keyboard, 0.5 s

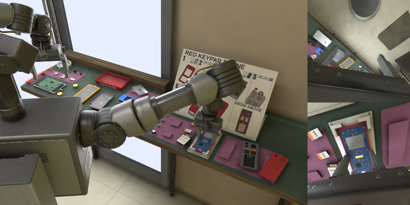R 216 916 921, 0 100 0, 86 0 -50, 55. L -410 611 970, 0 100 0, -100 0 -6, 110. Base. Camera 941, -1 61 79, 100 1 0

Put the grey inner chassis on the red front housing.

R> d12 r24 s6 q1 z25
